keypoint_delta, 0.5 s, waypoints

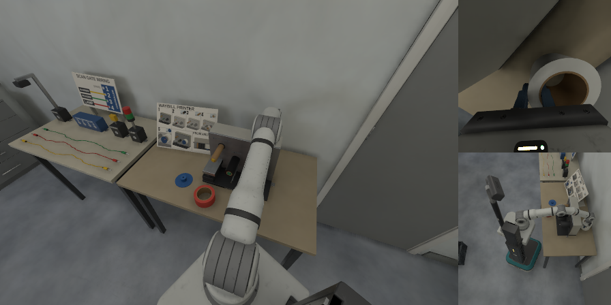R 241 735 815, 2 100 -1, -51 2 86, 23. Base. Head -46 44. Camera 842, 0 70 72, 100 0 0

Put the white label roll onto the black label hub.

R451307504587471491582494467 B500500500
